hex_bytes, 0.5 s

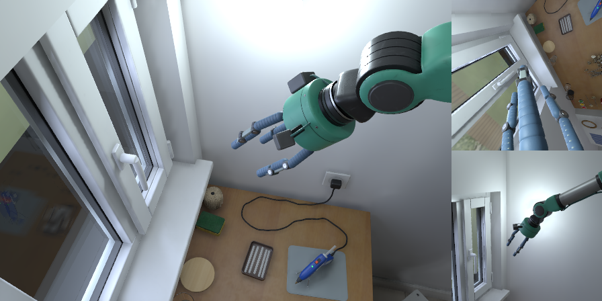R 41 534 420, -55 81 23, 83 56 0, 69. Camera 1965, -3 78 62, 100 3 0

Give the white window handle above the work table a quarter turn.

72E5CFDB5A9589D59D8BA
